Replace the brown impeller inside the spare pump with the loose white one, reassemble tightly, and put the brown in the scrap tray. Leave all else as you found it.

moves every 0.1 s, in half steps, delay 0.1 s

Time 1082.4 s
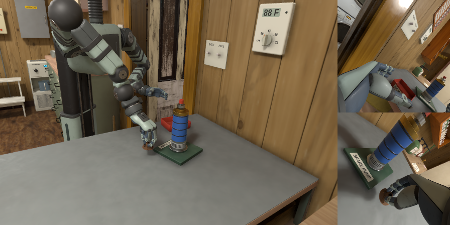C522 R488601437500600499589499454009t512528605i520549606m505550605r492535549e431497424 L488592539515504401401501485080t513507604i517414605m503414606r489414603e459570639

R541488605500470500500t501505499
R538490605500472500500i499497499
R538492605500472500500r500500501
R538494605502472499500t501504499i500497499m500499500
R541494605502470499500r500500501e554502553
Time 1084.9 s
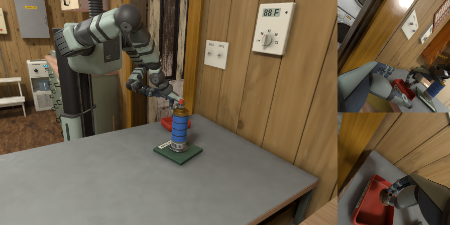C522 R513601499500600500599500512009t512528605i520549606m505549605r492536548e464499457 L488592539515504401401501485080t513507604i517414605m503414606r489414603e459570639

R496510498504500499500t501507498m500498499
R493528498509500498500t501510497i498495498m500497499r499500500
R493542498510500496500t501511497i498494498m500496498r500501498
R497548500
R497540500t502510497
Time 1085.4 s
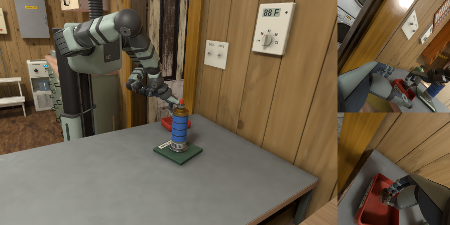C522 R513607498502600505599497512008t512529604i520549605m505550605r491536548e465506455 L488592539515504401401501485080t513507604i517414605m503414606r489414603e459570639

R498526501t502509498r500500499
R497512500i499494498m500497499
hold
Rt501508497
hold
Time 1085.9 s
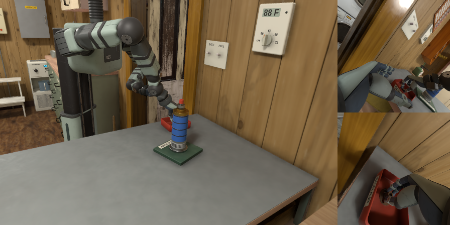C522 R513612499502600505599497512008t512529604i520549605m505550605r492536547e466509455 L488592539515504401401501485080t513507604i517414605m503414606r489414603e459570639

Rt501508498
Rt501504499i499497499m500498499
Rt500500501i500501500m500500501
R497500500m500501500
Rt500499500i500501500m500501500
R497500500i500501500m500501500
Rt500498500i500501500m500502500
R497490500t500494500i500505500m500506500
R496474498t501490500i500509500m500509500r500499504
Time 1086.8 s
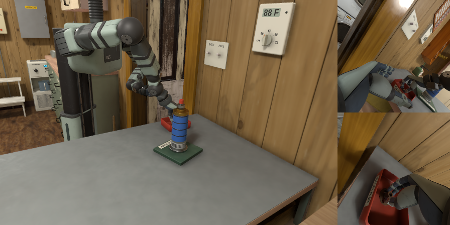C522 R513612499502600505599497512015t512526605i520552606m505553605r492536547e466508455 L488592539515504401401501485080t513507604i517414605m503414606r489414603e459570639

R496458495503504497500t501489499i500511500m500510500
R494450490510510494500t501490500i500511500m500511500r500499505e478476472
R489454481515518490500t500490500i500510500m500511500r500499504e471486454
R482464468521522487500t500490500i500510500m500511500r500499504e464496444
R479476457522526486500t500489500i500511500m500511500e460504439
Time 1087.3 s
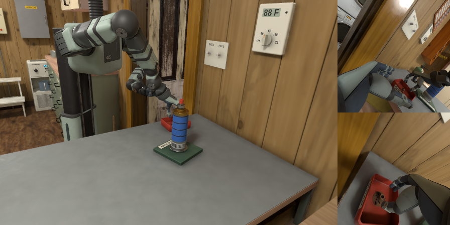C522 R511602496508599512600492502044t513511605i520567606m505569605r492534553e460503447 L488592539515504401401501485080t513507604i517414605m503414606r489414603e459570639

R476484452521526484500t500489500i500511500m500511500
R475488453521526484500t500489500i500511500m500511500
R475492453521524484500t500490500i500509500m500509500
R472494453524524485500m500505500
R472498453524526485500
